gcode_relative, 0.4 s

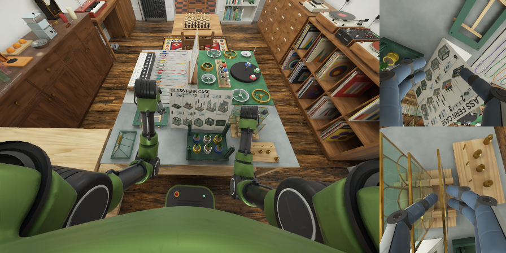R 546 -380 155, -3 -50 -87, -100 6 0, 14, tips 0 -16 145, 12 15 147, -12 15 146. L 551 189 287, 13 -12 -98, 90 43 6, 55, tips 0 36 145, 12 -36 147, -12 -36 146. Base. Camera 101 3 846, 51 3 -86, 5 -100 0

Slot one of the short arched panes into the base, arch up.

T1 G91 G1 X0.0 Y0.0 Z0.0 A0.0 B0.0 C0.0 S1.4
T1 M100 (thumb) 0.0 5.9 -0.2
T1 M100 (index) 0.0 -6.2 0.1
T1 M100 (middle) 0.0 -4.9 0.0
T2 G91 G1 X0.0 Y0.0 Z0.0 A0.0 B0.0 C0.0 S55.2
